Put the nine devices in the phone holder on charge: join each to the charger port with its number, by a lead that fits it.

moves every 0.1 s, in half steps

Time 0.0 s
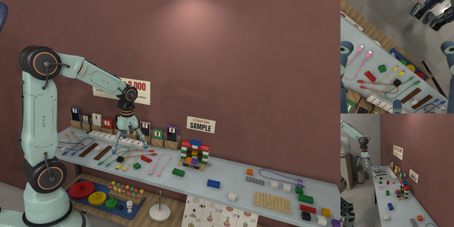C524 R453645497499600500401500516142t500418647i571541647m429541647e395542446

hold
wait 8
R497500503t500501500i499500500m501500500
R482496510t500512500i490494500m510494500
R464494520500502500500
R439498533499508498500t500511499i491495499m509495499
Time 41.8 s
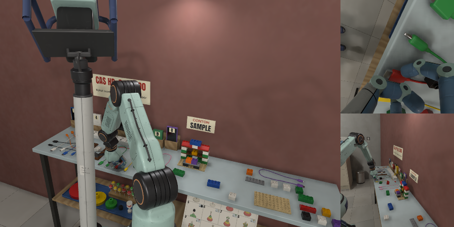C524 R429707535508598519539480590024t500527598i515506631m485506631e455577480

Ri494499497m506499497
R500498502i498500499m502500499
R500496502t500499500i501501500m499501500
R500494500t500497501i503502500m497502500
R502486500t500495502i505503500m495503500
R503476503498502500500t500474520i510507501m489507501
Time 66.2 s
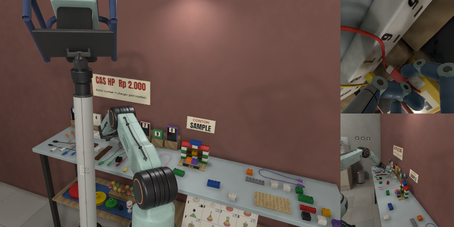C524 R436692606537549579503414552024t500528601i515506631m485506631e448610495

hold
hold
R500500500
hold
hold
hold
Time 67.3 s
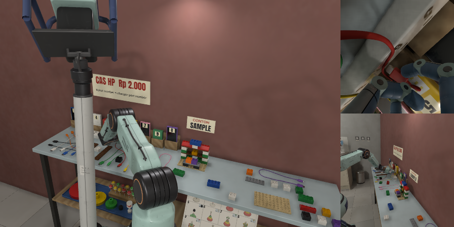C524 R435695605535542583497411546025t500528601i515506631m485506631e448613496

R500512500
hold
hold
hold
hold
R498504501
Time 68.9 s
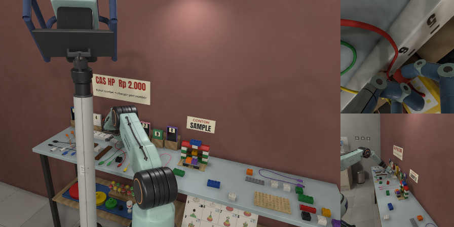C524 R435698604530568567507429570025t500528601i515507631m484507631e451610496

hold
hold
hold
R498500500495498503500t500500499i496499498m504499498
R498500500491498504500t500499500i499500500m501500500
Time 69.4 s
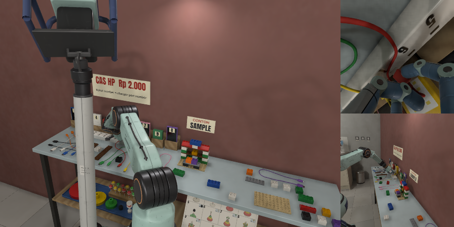C524 R435698604528571564508431572025t500528601i515507631m484508631e451610497

R498500500489500504500t500498501i502501500m498501500
R500498500488502506500t500496503i504502500m496502500
R502488500492504508500t500485511i510506500m491506500
R505478503495508513500t500467525i509506501m491506501
R507474506495510513500t500465524i504504501m496504501
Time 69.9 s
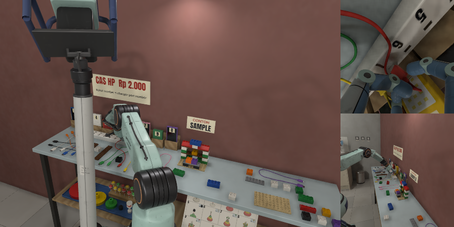C524 R435695604525578558516438577024t500506619i524512631m476513631e453609497

R507474506494510515500t500474517i498500501m502500501
R505478505494512517500t500481509i495498501m506497501
R505486505496512518500t500488505m506497501
R503494503m503498500
R501498502499502504500t500496501
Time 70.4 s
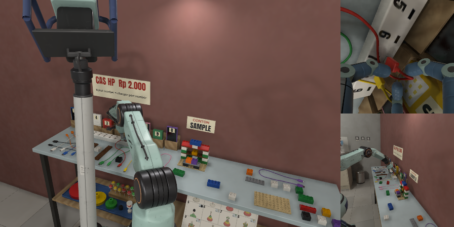C524 R436691605520583553529444577026t500480632i519510633m481511633e456607498

Ri499500500
hold
Rt500505500i495498500m505497500
R494500507i491495500m509495500
R489502512i496498500m504498500
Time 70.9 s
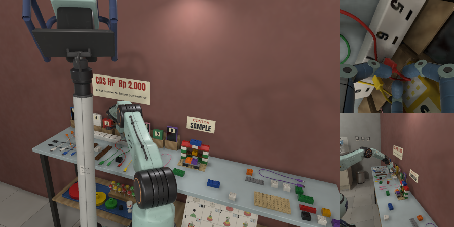C524 R435691606520583553530444577016t500483632i514508633m487508633e456609498

R491504510t500504500i495498500m504498500
Rt500500499i498499499m502499499
R500500500t500502498i495497496m505497497
Rt500502498i495496496m505497497
R503500495t500503499
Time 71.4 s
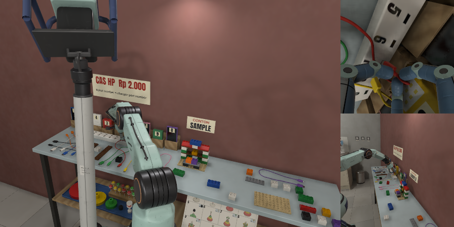C524 R434692607520583553530444577008t500485631i510506631m492505630e455611498

R506500491
R507500489i498498499
R507504489t500502500i498498499
R504506493
R500508498t500502500m501499500
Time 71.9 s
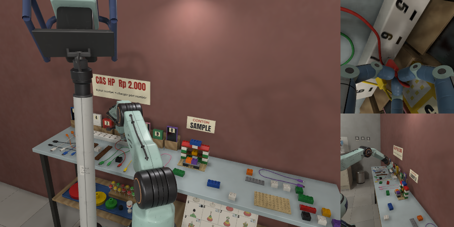C524 R436692604519583553530444577005t500487631i508505630m492504630e456607498

R500512500i498498499m502499500
R501516502
R501518502
R502520500
R502522500
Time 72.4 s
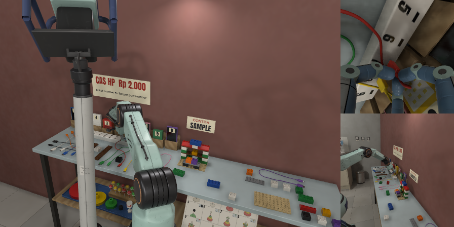C524 R435693604519582553530443577005t500487631i508506630m493505630e456608498

R501524502
R505520503t500502499i497496499m502498499
R505518503t500503499i496496499m503497499
R503518503i495495498m504497499
R500518502t500504498i494495497m505496498
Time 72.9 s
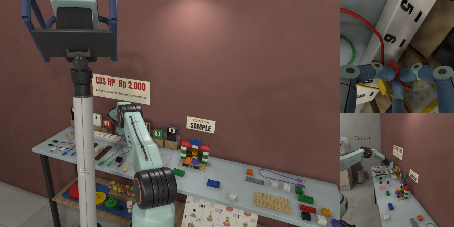C524 R436694605519582553530443577005t500488631i508507630m493506629e456609498

hold
Rt500504498i493494496m506495497
hold
Rt500505497i492493495m507494496
R500516502
R500506502t500502498i496495497m503496498
R500496500t500496501i504500501m495501502
R499486498t500491502i510504502m490505503
R496478491t500491502i511505502m489506503
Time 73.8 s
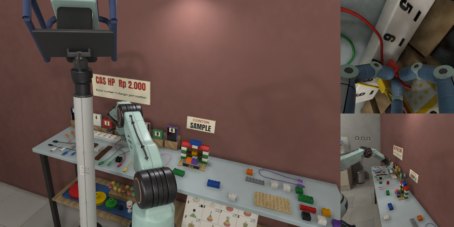C524 R436693604519583553530444577011t500485631i511507631m489506631e456608498

R489476475m491505502
R486482464i504502501m496502501
R489488475
hold
Rt500501500
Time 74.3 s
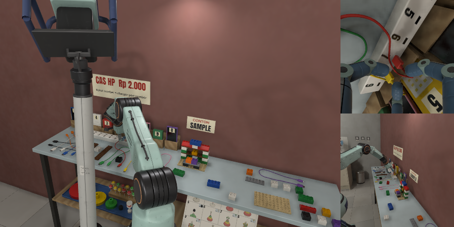C524 R434689599520583553530444577027t500478633i519511633m481511633e455600495

hold
R501500496
R500494482
R504488464498500501500
R517486444489500504500
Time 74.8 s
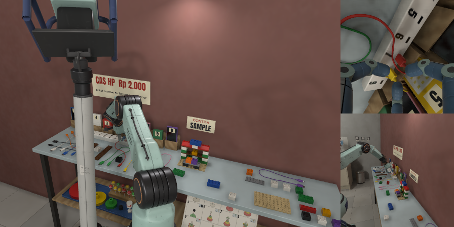C524 R434688595519583552530444577027t500479633i519511633m481511633e456595493

R533486430480500506500
R550488417469498511500
R563490408459498515500
R569492409453498516500
R569494416451498517500
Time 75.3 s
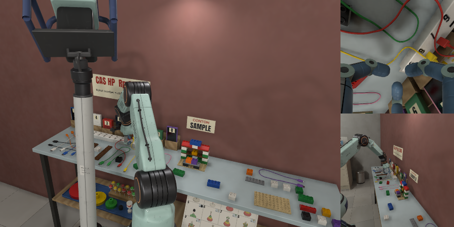C524 R447685572510596527533471590027t500479633i519511633m481511633e467579486

R568496421451498517500
R570498422449498517500
R570502422449498517500
R574506423451498517500
R573512425455498516500
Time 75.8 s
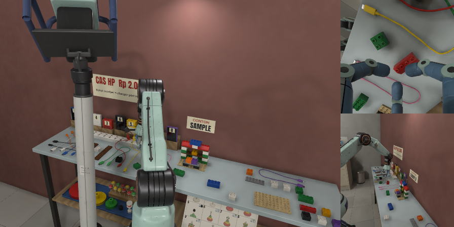C524 R466685550495599484532517593027t500479633i519511633m481511633e480576487

R573516427461498516500
R559520442473498510500
R543524455480500506500
R527528471
R518528486
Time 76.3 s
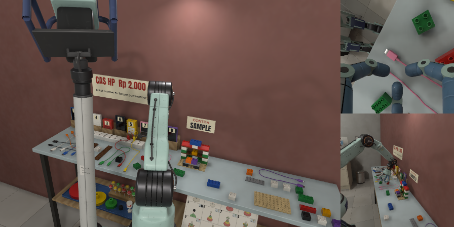C524 R480690535487592462529540587027t500479633i519511633m481511633e489579489

R508516494
hold
R500500500
hold
Rt500509502
Rt500506505
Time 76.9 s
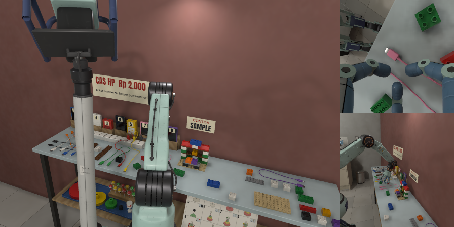C524 R481692534487592462529540587024t500483634i519511633m481511633e489580490

Rt500512498
Rt500516492
Rt500516492
Rt500515490
Rt500514489
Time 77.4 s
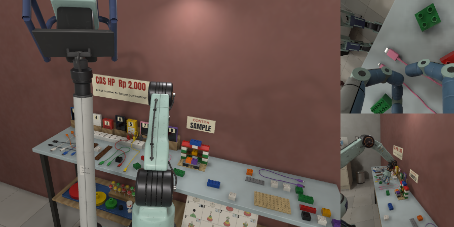C524 R481692534487592462529540587015t500504625i519511633m481511633e489580490

Rt500513489
Rt500512488
Rt500511487
Rt500511487
Rt500510488
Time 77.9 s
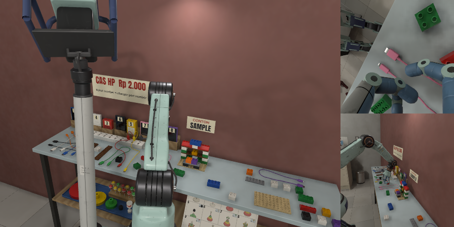C524 R481692534487592462529540587028t500522606i519511633m481511633e489580490

Rt500507492
R499502498t500503494
R494514480500498500500t500501497
R488528464498496500500t500500499
R485538458498494500500
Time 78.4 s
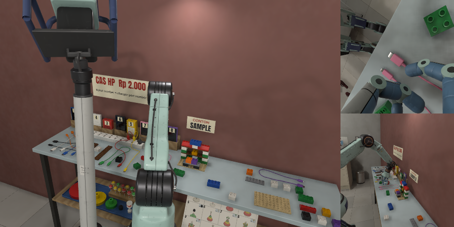C524 R479696529488591461528541587031t500527599i519511633m481511633e489579489

R488544462t500501502
R492540473500498500500
R495532486t500501503
R497526493
R499520496
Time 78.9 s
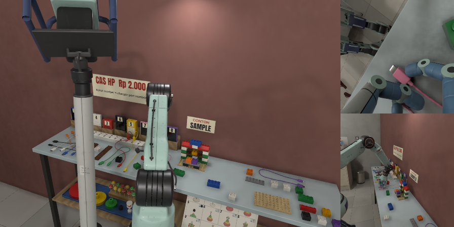C524 R477706523488591461526541587032t500528602i519511633m481511633e487582491

hold
R500504500t500500499
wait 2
R498500500500504500500i500501501
R498496500500506500500t500500501
hold
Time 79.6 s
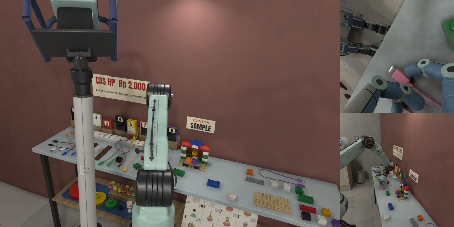C524 R477706523488591462528540587031t500528602i519511633m481510633e488582491

Rt500499498
Rt500499499
Rt500499498
Ri496498501m504498501
hold
Ri493496495m507496495
Rt500501501i493496495m507496495
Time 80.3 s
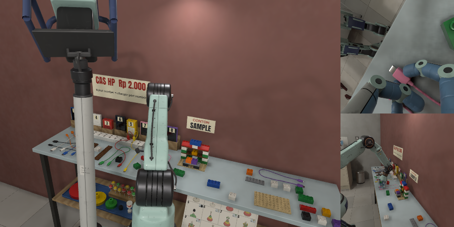C524 R477705523487591461529541587026t500527600i515509633m485509633e488582491

Rt500501502i493496495m507496495
Ri492497495m508498495
Rt500499498i492498495m509499495
Rt500499499i492499495m509500495
Rt500499499
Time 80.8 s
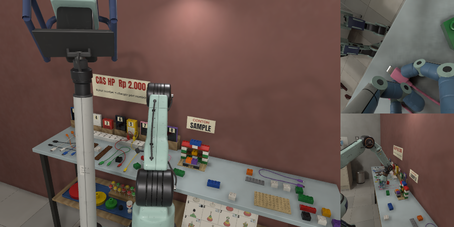C524 R477705523487591461529541587024t500528600i515506631m485506631e488582491

Rt500499498
hold
hold
R500486500
R497470503
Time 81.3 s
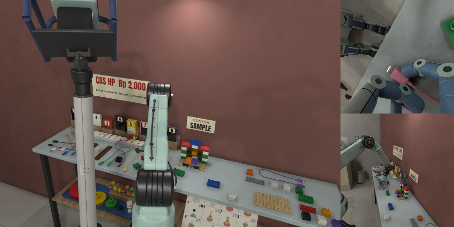C524 R477704524487591461529541587024t500527598i516506631m485506631e488581491

R493456511504502499500
R491446521513502497500
R484438535526502494500
R476438550539504491500
R472450557546504488500
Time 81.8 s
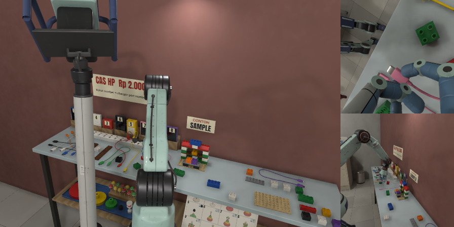C524 R474690532491597479532522592024t500527598i516506631m485506631e485569481

R472462559548504487500
R474472560548506487500
R476476560548506489500
R478482560548504489500
R479486557546504488500
